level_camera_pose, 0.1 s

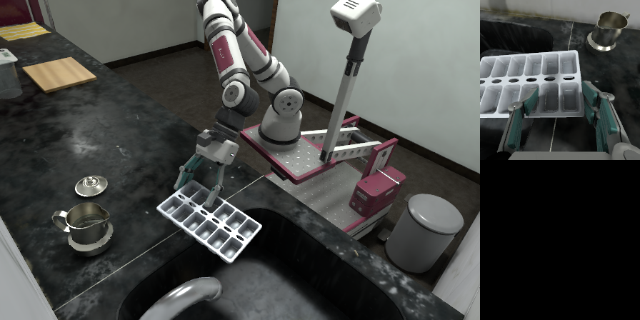R -67 566 562, -39 76 -52, -81 -1 58, 73. Camera 659, 4 63 77, 100 -7 0
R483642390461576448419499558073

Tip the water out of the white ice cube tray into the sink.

R490641380465576445415500553065
